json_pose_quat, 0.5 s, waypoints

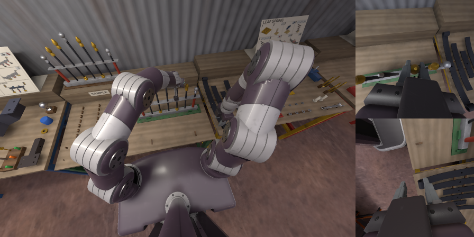R 288 -322 275, -1 0 -100, 100 -2 -1, 46. L 567 -119 340, 63 -19 -75, -32 -95 -2, 23. Base. Camera 6 -14 909, 48 -9 -87, -19 -98 0
{"right": {"position": [0.288, -0.322, 0.275], "rotation": [0.003, -0.713, -0.701, 0.002], "gripper": 0.046}, "left": {"position": [0.567, -0.119, 0.340], "rotation": [0.047, 0.924, -0.155, 0.347], "gripper": 0.023}, "base": [0.000, 0.000, 0.000]}

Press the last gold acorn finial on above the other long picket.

{"right": {"rotation": [0.003, -0.713, -0.701, 0.003]}, "left": {"position": [0.566, -0.119, 0.325], "rotation": [0.046, 0.924, -0.156, 0.345], "gripper": 0.000}}
